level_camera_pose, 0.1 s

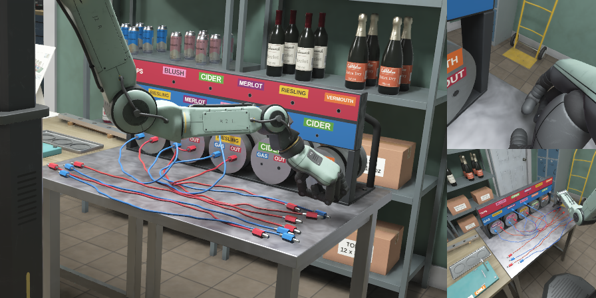R 282 528 1556, 12 94 33, 93 1 -37, 12, tips 22 34 129, 23 79 131, 8 53 90, -13 48 80. Base. Camera 558, 2 25 97, 100 -7 0
R570632639512594533593501463012t500500500i500500500m500500500r500500500 B500500500

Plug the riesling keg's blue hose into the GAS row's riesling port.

R570632639517593531585502448012
